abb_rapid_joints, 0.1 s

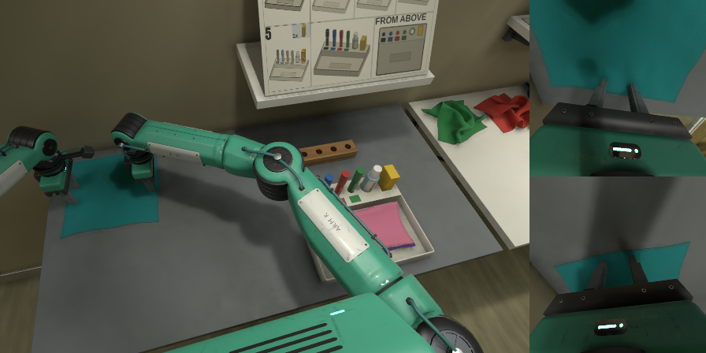R joints 90 -15 -101 42 -81 82 -30, 676 169 817, 0 1 -100, -100 6 0, 41. L joints 97 47 -108 77 98 -78 -65, 686 380 816, -1 0 -100, -100 6 1, 40. Torso joints 515. Base. Camera 110 36 1601, 53 -20 -82, -27 -96 6
T_ROB_R: MoveAbsJ [90.4,-14.7,-101.4,42.4,-81.0,82.1,-30.0], vmax, fine, tool0;
T_ROB_R: g_MoveTo 41.3;
T_ROB_L: MoveAbsJ [96.8,47.2,-108.5,76.8,97.6,-78.5,-65.5], vmax, fine, tool0;
T_ROB_L: g_MoveTo 40.0;
Set_torso [514.9];
Set_base [0.0,0.0,0.0];

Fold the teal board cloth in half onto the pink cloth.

T_ROB_R: MoveAbsJ [89.9,-14.9,-101.5,41.7,-81.1,81.8,-30.4], vmax, fine, tool0;
T_ROB_L: MoveAbsJ [96.3,47.1,-108.4,76.6,97.5,-78.1,-65.5], vmax, fine, tool0;
Set_base [0.2,0.1,0.0];
